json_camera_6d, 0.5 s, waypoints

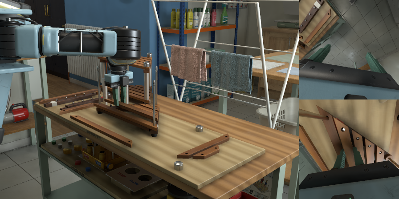R -122 10 1451, 1 96 29, 74 -20 64, 25. L -622 -267 1703, 0 96 30, -98 -6 19, 110. Base. Camera 510, 0 -96 -29
{"right": {"position": [-0.122, 0.010, 1.451], "rotation": [-0.668, -0.208, 0.715, 0.744, -0.203, 0.636], "gripper": 0.025}, "left": {"position": [-0.622, -0.267, 1.703], "rotation": [-0.202, 0.290, -0.936, -0.979, -0.059, 0.193], "gripper": 0.110}, "base": [0.000, 0.000, 0.000]}

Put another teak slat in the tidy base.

{"right": {"position": [-0.121, 0.022, 1.454], "rotation": [-0.663, -0.206, 0.720, 0.749, -0.197, 0.633], "gripper": 0.000}, "left": {"position": [-0.622, -0.267, 1.703], "rotation": [-0.202, 0.289, -0.936, -0.979, -0.060, 0.193], "gripper": 0.110}, "base": [0.000, 0.000, 0.000]}
